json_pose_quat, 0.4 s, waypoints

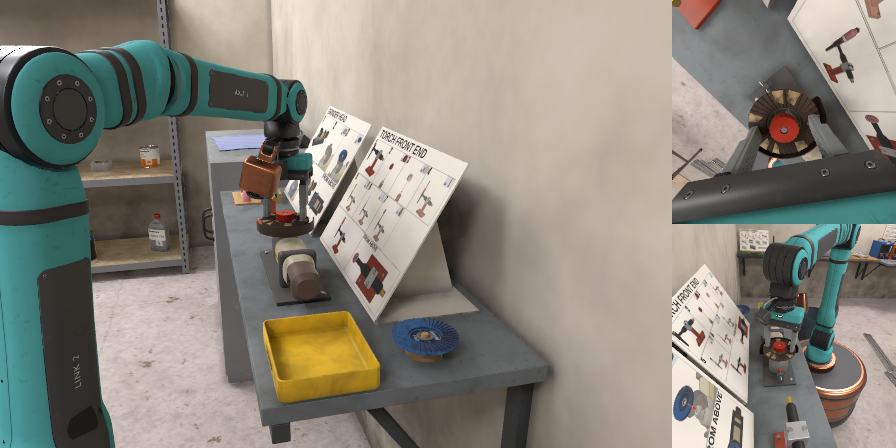R 371 504 115, 0 0 -100, 94 -34 0, 66. Camera 316 -582 445, 14 94 -31, 99 -15 0
{"arm": {"position": [0.371, 0.504, 0.115], "rotation": [0.000, -0.817, -0.576, -0.001], "gripper": 0.066}}

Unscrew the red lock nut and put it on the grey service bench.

{"arm": {"rotation": [0.001, -0.813, -0.582, -0.002], "gripper": 0.018}}
